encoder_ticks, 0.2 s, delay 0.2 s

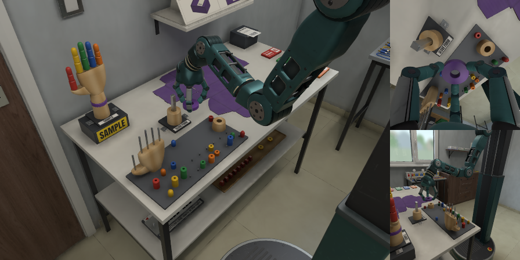R joints 6 15 94 14 -72 159, 529 -26 144, 0 0 -100, -97 -25 0, 52, tips 0 -34 152, 30 17 152, -30 17 152. Torso joints 766. Base. Camera -147 542 790, 57 -49 -66, -66 -75 -1
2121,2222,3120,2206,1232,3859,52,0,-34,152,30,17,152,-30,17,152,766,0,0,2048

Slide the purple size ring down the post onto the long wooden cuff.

2108,2390,2939,2243,1227,3804,37,0,-19,147,10,6,144,-10,6,144,766,0,0,2048
